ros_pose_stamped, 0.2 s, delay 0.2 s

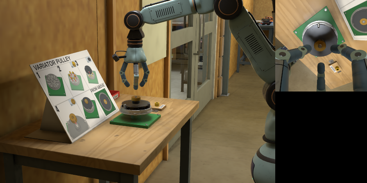R 499 108 151, 0 -1 -100, 48 -88 1, 47, tips 0 -32 147, 27 16 146, -27 16 146. Base. Camera -123 1498 486, 39 -89 -23, -92 -40 0
pose: {position: {x: 0.4990, y: 0.1083, z: 0.1510}, orientation: {x: 0.969, y: 0.248, z: 0.000, w: 0.004}}
gripper: {position: 0.0469}
thumb: {thumb_x: 0.0000, thumb_y: -0.0318, thumb_z: 0.1468}
index: {index_x: 0.0271, index_y: 0.0156, index_z: 0.1465}
middle: {middle_x: -0.0271, middle_y: 0.0155, middle_z: 0.1465}
base: {forward: 0.0000, left: 0.0000, turn_left: 0.000}

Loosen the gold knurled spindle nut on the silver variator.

pose: {position: {x: 0.4959, y: 0.1090, z: 0.1167}, orientation: {x: 0.969, y: 0.248, z: 0.000, w: 0.003}}
gripper: {position: 0.0474}
thumb: {thumb_x: 0.0000, thumb_y: -0.0320, thumb_z: 0.1468}
index: {index_x: 0.0279, index_y: 0.0162, index_z: 0.1472}
middle: {middle_x: -0.0279, middle_y: 0.0162, middle_z: 0.1472}
